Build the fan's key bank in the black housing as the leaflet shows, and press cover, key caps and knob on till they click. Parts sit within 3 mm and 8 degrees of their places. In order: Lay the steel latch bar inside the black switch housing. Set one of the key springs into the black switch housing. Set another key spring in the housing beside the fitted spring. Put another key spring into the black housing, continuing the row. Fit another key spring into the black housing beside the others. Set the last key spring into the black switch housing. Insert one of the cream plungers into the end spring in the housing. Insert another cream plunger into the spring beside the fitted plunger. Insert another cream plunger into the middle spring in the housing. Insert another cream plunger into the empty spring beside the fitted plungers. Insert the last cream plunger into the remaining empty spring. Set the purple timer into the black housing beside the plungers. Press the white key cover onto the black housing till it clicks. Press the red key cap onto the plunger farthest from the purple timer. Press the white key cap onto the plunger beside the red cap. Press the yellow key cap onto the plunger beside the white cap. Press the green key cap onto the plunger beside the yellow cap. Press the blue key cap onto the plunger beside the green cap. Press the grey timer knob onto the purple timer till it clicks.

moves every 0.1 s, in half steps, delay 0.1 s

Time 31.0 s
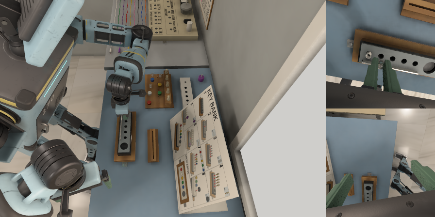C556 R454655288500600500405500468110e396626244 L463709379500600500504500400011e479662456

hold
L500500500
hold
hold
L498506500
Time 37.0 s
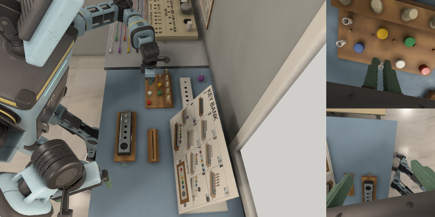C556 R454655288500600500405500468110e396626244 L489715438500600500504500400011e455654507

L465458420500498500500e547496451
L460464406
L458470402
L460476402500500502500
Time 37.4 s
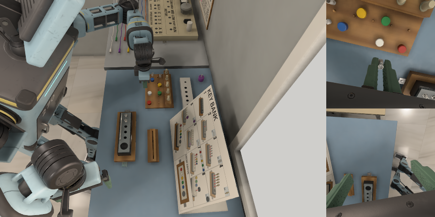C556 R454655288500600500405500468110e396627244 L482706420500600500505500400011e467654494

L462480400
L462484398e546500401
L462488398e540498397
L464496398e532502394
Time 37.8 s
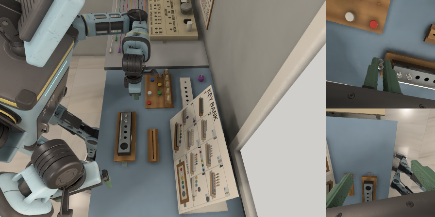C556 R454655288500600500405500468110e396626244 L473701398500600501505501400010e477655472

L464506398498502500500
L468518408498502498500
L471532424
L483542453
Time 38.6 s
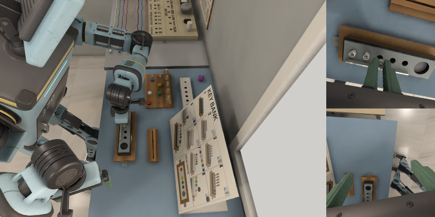C556 R454655288500600500405500468110e396627244 L464711372500600500504500400010e480662448

hold
L498508502
L496514502
L500514502
L504512502
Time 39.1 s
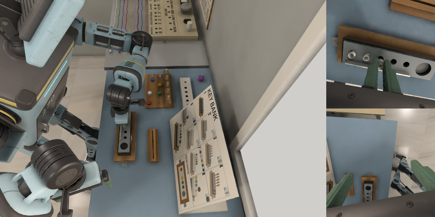C556 R454655288500600500405500468110e396627244 L463713372500600500504500400010e480663449

L502512500
L500510500
hold
hold
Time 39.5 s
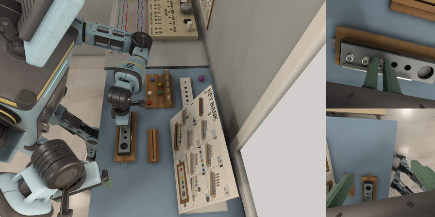C556 R454655288500600500405500468110e396627244 L464715373500600500504500400010e479664449

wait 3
L502500502
hold
L500500500
hold
hold
L500504500
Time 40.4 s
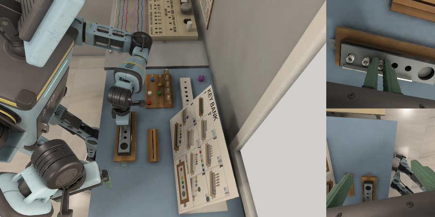C556 R454655288500600500405500468110e396627244 L464715373500600500504500400010e479664449

L500508502500500500510
L500506502500500500507
hold
hold
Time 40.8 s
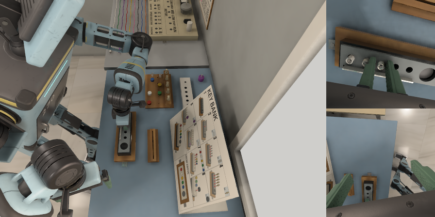C556 R454655288500600500405500468110e396627244 L464716373500600500504500400017e479665450

L500496500
L500478500
L500458504500500500503e506472502
L507452522
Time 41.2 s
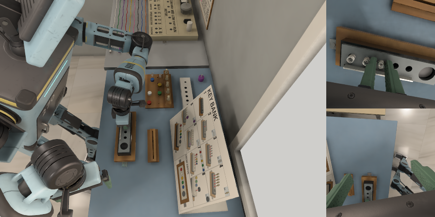C556 R454655288500600500405500468110e396626244 L464713373500600500504499400018e480662450

L517456545
L524472573
L530484592
L532496600498502502500
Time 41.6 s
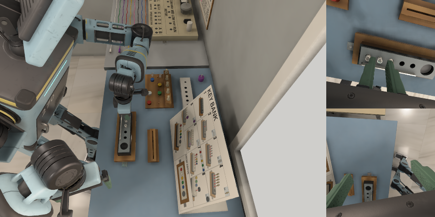C556 R454655288500600500405500468110e396626244 L468705385500600499504499400020e479657465

L532506600e468490608
L534510598
L534514598
L532518600
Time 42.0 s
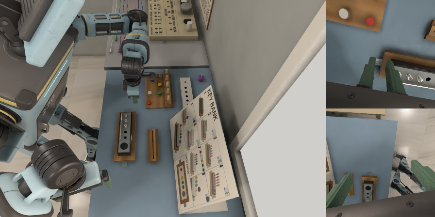C556 R454655288500600500405500468110e396627244 L475706407499600498503498400020e470656489

L532520598
L532520598
L532522598e442482568
L532522598
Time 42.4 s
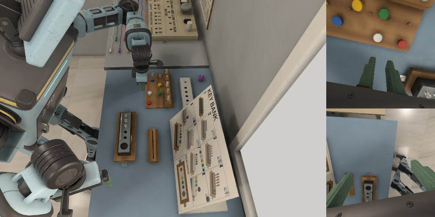C556 R454655288500600500405500468110e396627244 L483711429499600499503499400020e457654506

L532520598
L530520596
L530516592502498498500
L523512575
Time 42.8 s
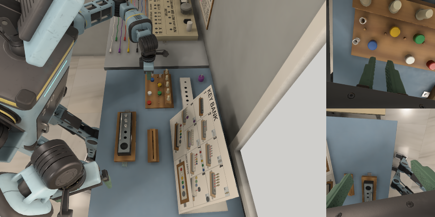C556 R454655288500600500405500468110e396626244 L490715451499600499503499400020e445651516

L515508553
L508506528
hold
hold
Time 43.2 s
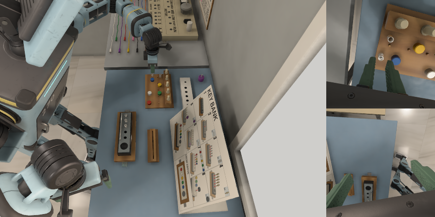C556 R454655288500600500405500468110e396626244 L492717461500600500504500400020e441651519

hold
hold
L500514498
L500528498
L500532498
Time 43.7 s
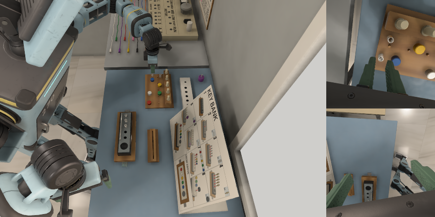C556 R454655288500600500405500468110e396626244 L492719460500600500504500400020e441652518

L500526500
L500518500
L500510500
L500506500
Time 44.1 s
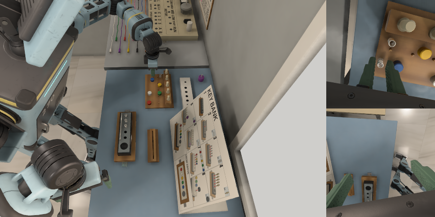C556 R454655288500600500405500468110e396626244 L492724460500600500504500400020e442653518

hold
L500502500
L500500500500500500480
L500500500
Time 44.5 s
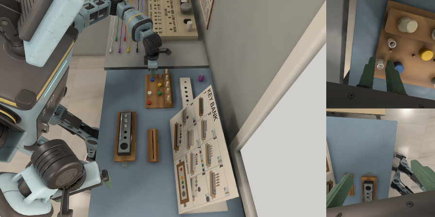C556 R454655288500600500405500468110e396626244 L492725460500600500504500400020e442653518

hold
hold
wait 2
L500478500
L500458498
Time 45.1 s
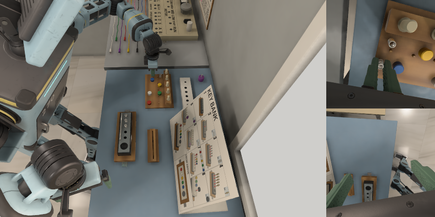C556 R454655288500600500405500468110e396626244 L492724460500600500504500400011e442653518

L497448490
L493450478
L487454453e523490487
L480460427e540494474
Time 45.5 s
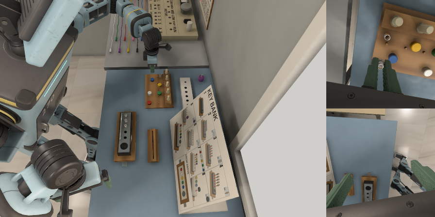C556 R454655288500600500405500468110e396626244 L491713457500600500504500400011e444650517

L475468411e550502465
L474474405500502502500
L474476403
L472480403
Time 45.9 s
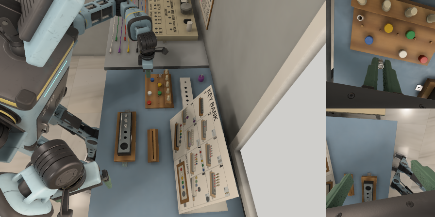C556 R454655288500600500405500468110e396627244 L486706437500600500503500400011e456651507

L470482404
L470482404e558502426
L470484404e555500421
L468486404e551502415
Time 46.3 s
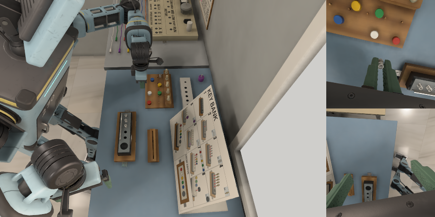C556 R454655288500600500405500468110e396626244 L479702416500600500503500400011e469653490

L466490404e547504409
L466492404
L468498404
L472500401
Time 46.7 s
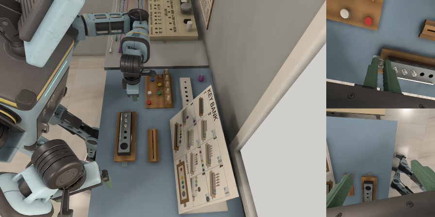C556 R454655288500600500405500468110e396627244 L472700395500600500503500400011e479654469

L474506401500500498500
L474514403
L479526415
L482538431e496516434
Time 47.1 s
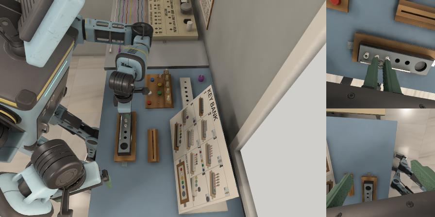C556 R454655288500600500405500468110e396627244 L466702373500600500503500400011e481656447

L490544461498498500500e494518464
L497542484
L500526496
L500508500
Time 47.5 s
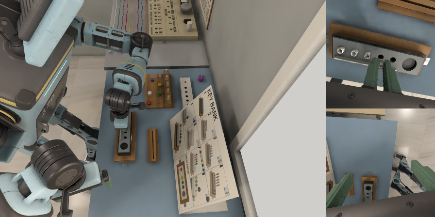C556 R454655288500600500405500468110e396626244 L464711366500600500504500400011e480660442

hold
hold
L498506502
L496512502
L500514500
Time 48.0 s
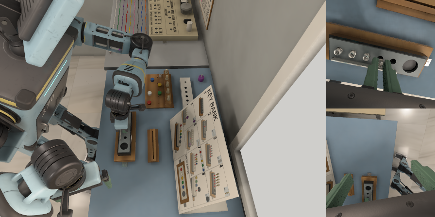C556 R454655288500600500405500468110e396626244 L464712366500600499504499400011e480661442

L504512500
L502510500
L500510500
hold
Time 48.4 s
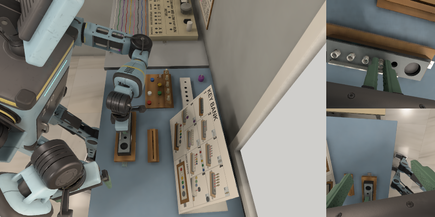C556 R454655288500600500405500468110e396626244 L464714366500600499504499400011e480662442

hold
hold
L500504500
L500506500500500500510
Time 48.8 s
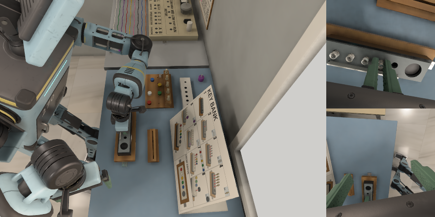C556 R454655288500600500405500468110e396626244 L464715366500600499504499400011e479663442

L500506500500500500506
L500502500
hold
L500496500
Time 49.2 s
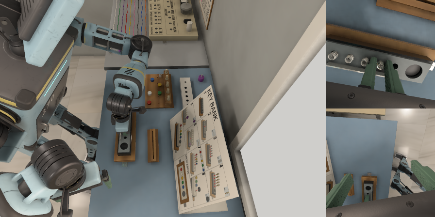C556 R454655288500600500405500468110e396626244 L464716366500600499504499400017e479663442

L500478502
L500460504500500500503
L507454520
L517458543
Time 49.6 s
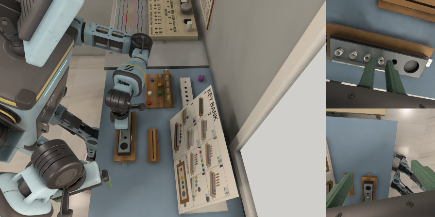C556 R454655288500600500405500468110e396626244 L464709368500600499504499400020e480660444

L528470568e504476572
L535484586500500500500
L538494594
L536498596
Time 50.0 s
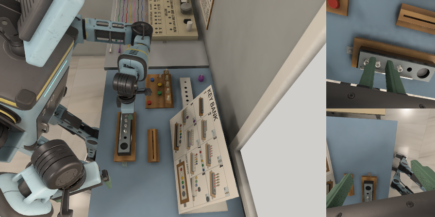C556 R454655288500600500405500468110e396626244 L472704385501600499504499400020e480656463

L536504596
L538508596
L540510596e463486592
L538512596
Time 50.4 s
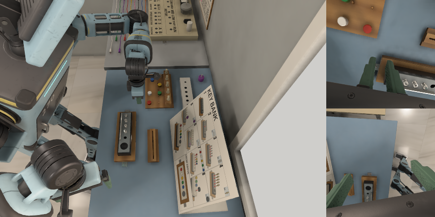C556 R454655288500600500405500468110e396627244 L480706406501600499504499400020e472655484

L540514594
L540518594
L540520594
L540522594
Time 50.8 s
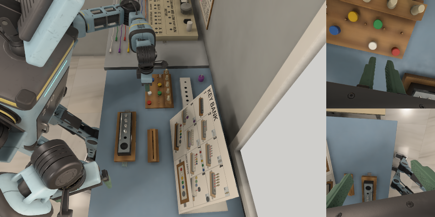C556 R454655288500600500405500468110e396627244 L489710427500600499504499400020e462654501

L542522592
L541520590
L541520588e464490534
L539518584e470488528
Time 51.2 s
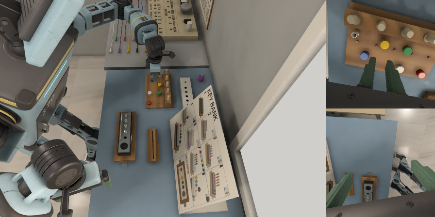C556 R454655288500600500405500468110e396626244 L498715447500600500504500400020e452652510

L532512568e477492519
L521510549
L512506525
hold
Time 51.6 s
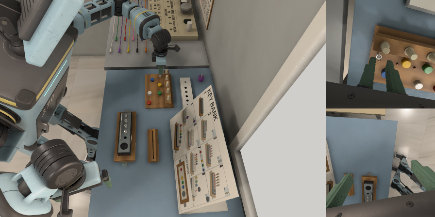C556 R454655288500600500405500468110e396626244 L503717459500600500504500400020e448651514

hold
hold
L500500500
L500502500
L500514500
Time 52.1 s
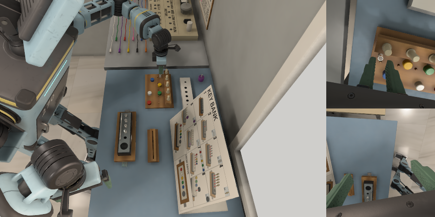C556 R454655288500600500405500468110e396626244 L503717459501600500504500400020e448651513

L500528500
L500532500
L500526500
L502518500
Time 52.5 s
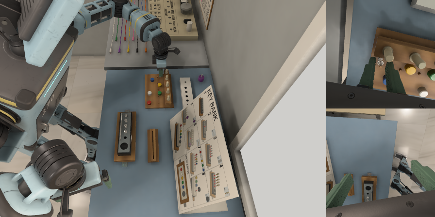C556 R454655288500600500405500468110e396626244 L503723459500600500504500400020e449654513

L500512500
L500506500
hold
L500500500500500500480
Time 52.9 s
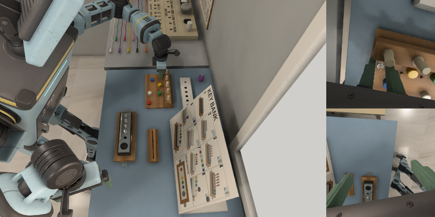C556 R454655288500600500405500468110e396626244 L503725459500600500504500400020e449654513

hold
L500500500
hold
hold
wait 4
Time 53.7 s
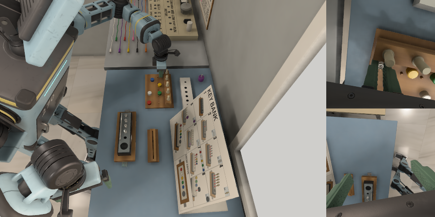C556 R454655288500600500405500468110e396626244 L503725459500600500504500400010e449654513

hold
L500478500
L498454496
L493444482
L486448465
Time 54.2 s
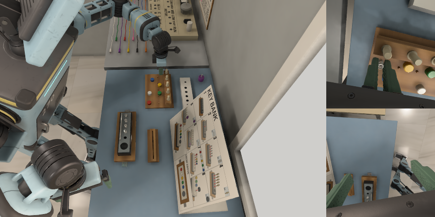C556 R454655288500600500405500468110e396626244 L503717457501600500504500400010e449652513

L476454437e525488482
L469462416
L466470404
L464476402
